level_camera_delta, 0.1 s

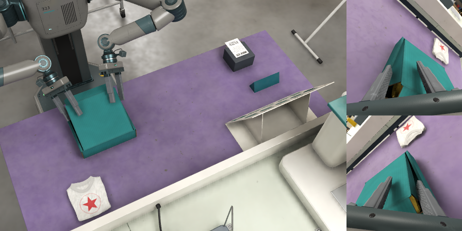R -401 1549 1012, 50 63 -60, -78 62 1, 62. L -216 1548 1103, 18 63 -75, -46 -62 -63, 63. Base. Camera 1669, 2 84 55, 100 -2 0

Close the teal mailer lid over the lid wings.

R493502498500500500504 L505503505500500500504 B500500500
